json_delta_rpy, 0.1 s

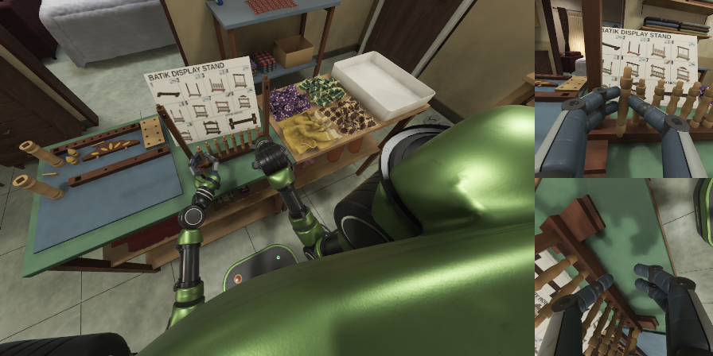R 495 -173 67, 38 9 -92, -87 38 -32, 28, tips 0 -23 145, 12 22 147, -12 22 147. L 557 22 117, 99 -11 0, -11 -99 0, 10, tips 0 14 145, 12 -13 146, -12 -14 146. Base. Head -26 61. Camera 91 -29 673, 43 -21 -88, -43 -90 0

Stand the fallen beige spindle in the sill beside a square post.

{"right": {"grip": 0.23}, "left": {"position": {"x": 3.8, "y": 0.0, "z": -0.3}, "rotation": {"roll": -0.2, "pitch": 0.1, "yaw": 0.0}, "grip": 0.00}}
